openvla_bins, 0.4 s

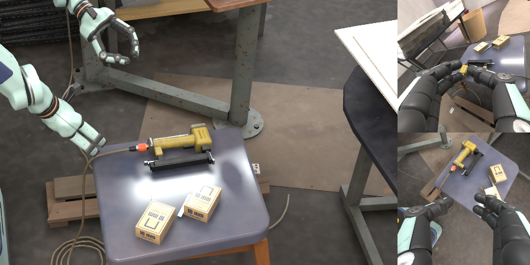R -279 14 1615, 34 40 85, 70 49 -51, 44, tips 0 -34 177, 15 32 178, -15 32 178. L -201 -224 1874, 70 69 -16, -71 67 -21, 8, tips 0 18 175, 15 -13 177, -15 -13 177. Camera 1852, 4 -73 -68

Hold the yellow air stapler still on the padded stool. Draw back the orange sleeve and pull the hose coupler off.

138 110 155 120 150 136 74 128 128 128 128 128 128 128 128 128 150 139 114 136 119 132 19 128 127 128 128 129 128 128 129 128
